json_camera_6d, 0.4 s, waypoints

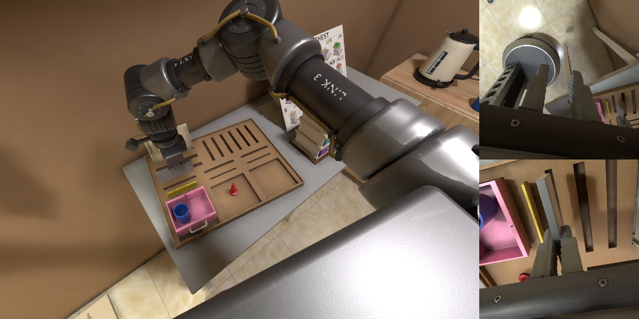R -194 26 664, -1 61 79, -48 -70 53, 7. L -496 116 282, 0 61 79, 9 -79 60, 26. Base. Camera 641, 0 -61 -79
{"right": {"position": [-0.194, 0.026, 0.664], "rotation": [-0.879, 0.374, -0.295, -0.476, -0.700, 0.532], "gripper": 0.007}, "left": {"position": [-0.496, 0.116, 0.282], "rotation": [-0.996, -0.069, 0.055, 0.088, -0.792, 0.604], "gripper": 0.026}, "base": [0.000, 0.000, 0.000]}

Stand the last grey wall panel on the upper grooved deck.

{"right": {"position": [-0.183, -0.057, 0.565], "rotation": [-0.879, 0.374, -0.296, -0.477, -0.698, 0.534], "gripper": 0.000}, "left": {"position": [-0.496, 0.116, 0.282], "rotation": [-0.996, -0.069, 0.054, 0.088, -0.792, 0.604], "gripper": 0.026}, "base": [0.000, 0.000, 0.000]}
